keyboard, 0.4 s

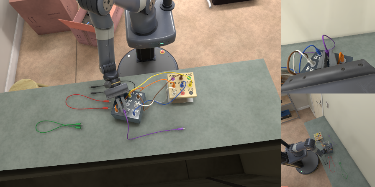R -144 846 244, 32 40 -86, -94 0 -35, 10. Base. Camera 968, -7 93 36, 100 8 0

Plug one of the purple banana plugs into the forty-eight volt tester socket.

> f8 w1 x10
